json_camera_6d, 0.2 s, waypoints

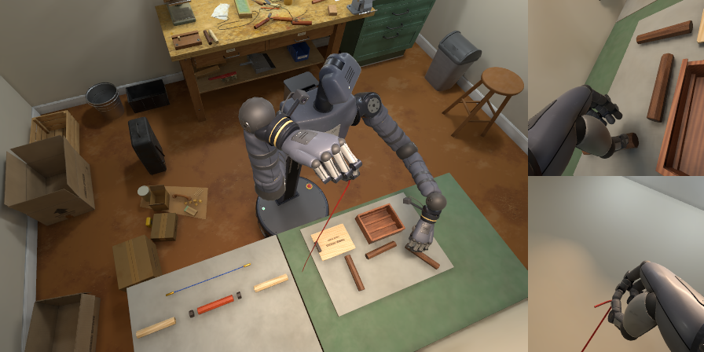R 158 11 530, 61 76 22, 43 -8 -90, 0, tips 17 41 107, 19 51 108, 6 45 63, -10 43 56, -22 42 51. L 646 291 1266, 3 58 81, 39 -76 52, 25, tips 15 -27 125, 21 -67 126, 4 -67 126, -13 -67 121, -28 -70 110. Base. Camera 2170, 0 -50 -87
{"right": {"position": [0.158, 0.011, 0.530], "rotation": [0.673, -0.640, 0.372, 0.426, -0.076, -0.902], "gripper": 0.000, "thumb": [0.017, 0.041, 0.107], "index": [0.019, 0.051, 0.108], "middle": [0.006, 0.045, 0.063], "ring": [-0.010, 0.043, 0.056], "little": [-0.022, 0.042, 0.051]}, "left": {"position": [0.646, 0.291, 1.266], "rotation": [-0.920, -0.302, 0.249, 0.390, -0.757, 0.524], "gripper": 0.025, "thumb": [0.015, -0.027, 0.125], "index": [0.021, -0.067, 0.126], "middle": [0.004, -0.067, 0.126], "ring": [-0.013, -0.067, 0.121], "little": [-0.028, -0.070, 0.110]}, "base": [0.000, 0.000, 0.000]}

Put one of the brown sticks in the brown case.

{"right": {"position": [0.159, 0.012, 0.530], "rotation": [0.673, -0.640, 0.371, 0.426, -0.076, -0.902], "gripper": 0.000, "thumb": [0.021, 0.063, 0.091], "index": [0.023, 0.033, 0.093], "middle": [0.006, 0.045, 0.063], "ring": [-0.010, 0.044, 0.055], "little": [-0.022, 0.042, 0.051]}, "left": {"position": [0.664, 0.304, 1.263], "rotation": [-0.862, -0.416, 0.289, 0.506, -0.722, 0.472], "gripper": 0.040, "thumb": [0.015, -0.019, 0.125], "index": [0.021, -0.075, 0.126], "middle": [0.004, -0.075, 0.126], "ring": [-0.013, -0.074, 0.121], "little": [-0.028, -0.077, 0.110]}, "base": [0.000, 0.000, 0.000]}
